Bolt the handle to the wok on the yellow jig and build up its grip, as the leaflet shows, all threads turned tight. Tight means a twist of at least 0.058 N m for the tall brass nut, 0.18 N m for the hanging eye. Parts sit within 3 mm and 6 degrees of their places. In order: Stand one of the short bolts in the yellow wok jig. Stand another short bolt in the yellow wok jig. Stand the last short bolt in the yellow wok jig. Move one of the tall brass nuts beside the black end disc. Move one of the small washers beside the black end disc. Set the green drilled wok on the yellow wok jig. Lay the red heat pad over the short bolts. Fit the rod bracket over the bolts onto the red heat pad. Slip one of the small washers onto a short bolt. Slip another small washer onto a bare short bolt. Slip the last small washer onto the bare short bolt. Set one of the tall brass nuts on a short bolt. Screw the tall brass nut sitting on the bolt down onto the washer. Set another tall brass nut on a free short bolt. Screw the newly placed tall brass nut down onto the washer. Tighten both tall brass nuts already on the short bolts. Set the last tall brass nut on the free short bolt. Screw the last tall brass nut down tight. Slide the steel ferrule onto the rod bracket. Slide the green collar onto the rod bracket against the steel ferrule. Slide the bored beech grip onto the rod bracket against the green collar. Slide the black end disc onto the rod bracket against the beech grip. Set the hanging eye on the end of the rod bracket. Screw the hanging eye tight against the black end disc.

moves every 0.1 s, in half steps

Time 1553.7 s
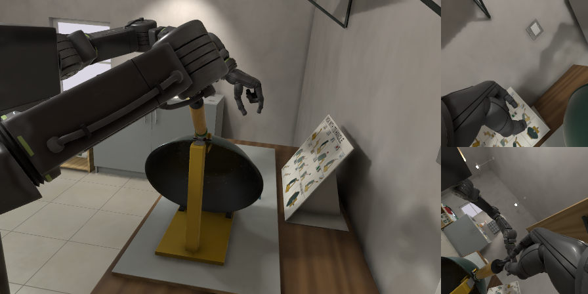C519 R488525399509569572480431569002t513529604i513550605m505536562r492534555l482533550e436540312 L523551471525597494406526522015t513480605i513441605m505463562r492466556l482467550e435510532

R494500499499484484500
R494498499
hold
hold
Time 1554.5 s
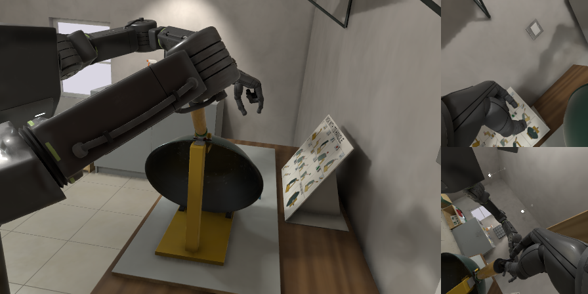C519 R488528402508570571477432569002t513529604i513550605m505536562r492534555l482533550e437541315 L523551472525597494406526522015t513480605i513441605m505463562r492466556l482467550e435510532

R496502501510580580500e438462428
R495500496512586586500
R497500495512580579500i499500500
R499498498510570570500t501500500e455368461
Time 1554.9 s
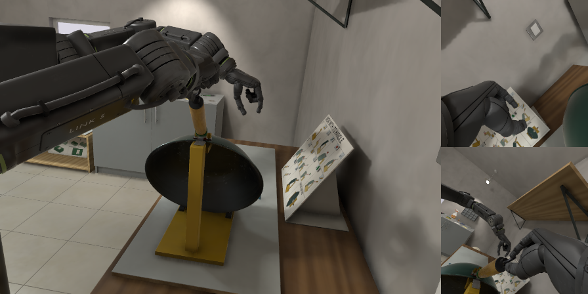C519 R488529402508570571542433562003t512528604i513551605m505536562r492534555l482533550e427531303 L522551471525597494406526522015t513480605i513441605m505463562r492466556l482467550e435510532

R499498498509562561500
R499496496508552552500e466338503
R498496494507542543500e469352518
R497498495506534537500
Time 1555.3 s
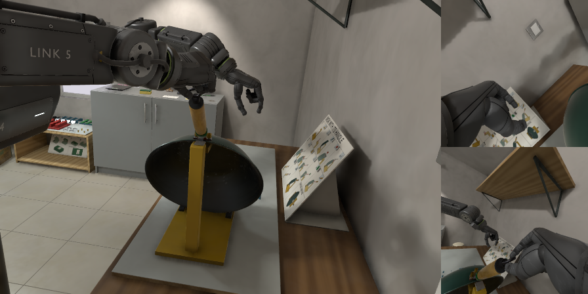C519 R488528402509569571577450539003t512528604i513550605m505536562r492534555l482533550e422506302 L523551472525597494406526522015t513480605i513441605m505463562r492466556l482467550e435510532

R497500495505532533500
R498500494504532531500
R500498493505534533500
R499498496506550549500i500499500
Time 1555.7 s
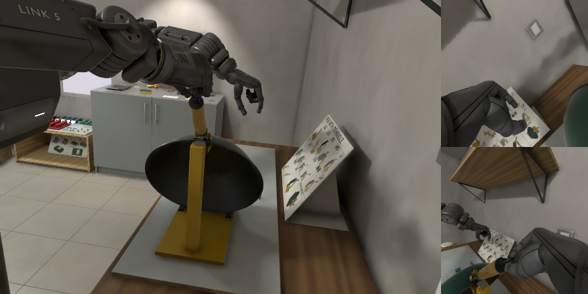C519 R488528402508569572590463525003t512528604i513551605m505536562r492534555l482533550e421503303 L523551472525597494406526522015t513480605i513441605m505463562r492466556l482467550e435510532

R498500497508568569500
R498500497510582584500e525452541
R498500497509588590500
R495498496510590592500
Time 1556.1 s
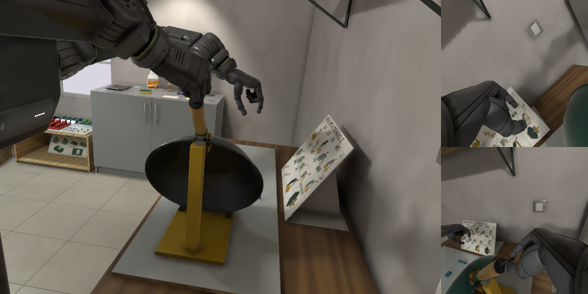C519 R488528402508569572598509481003t512528604i513550606m505536562r492534555l482533550e425497308 L523551472525597494406526522015t513480605i513441605m505463562r492466556l482467550e435510532

R493498497509590593500
R493498497509590593500e535446575
R494500499509590593500e528438582
R494500499509590593500t501502500e520434588
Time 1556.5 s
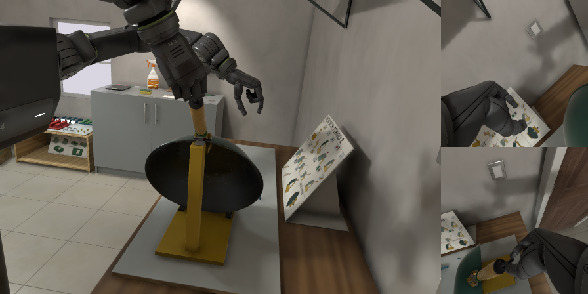C519 R488529402509569572557556440004t512527605i513551606m505536562r492534555l482533550e430487320 L523551472525597494406526522015t513480605i513441605m505463562r492466556l482467550e435510532

R494496499508586588500
R496496501507562565500t502503500
R497496499i499498500
R497490488501504504500t503503499e497494502
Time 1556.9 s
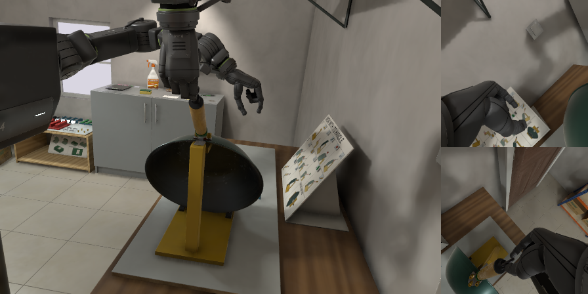C519 R488528402509570571505571430004t511527605i513552606m505536562r492534555l482533550e433482330 L523551472525597494406526522015t513480605i513441605m505463562r492466556l482467550e435510532

R494480477499484484500i500497499
R494480477494458456500t503503499
R496488483491432429500t503503499i500499499
R497496492491412410500t500500501i500501500
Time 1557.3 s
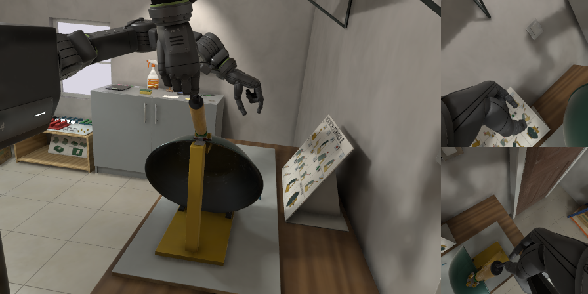C519 R488526399509570571531566432000t514530604i513549605m505536562r492534555l482533550e429481325 L523551472525597494406526522015t513480605i513441605m505463562r492466556l482467550e435510532

R498498497490404401500t499499500e458534422
R497498499488402400500
R496496501487402398500t499499500i500501500
R494498499487402398500e468572427
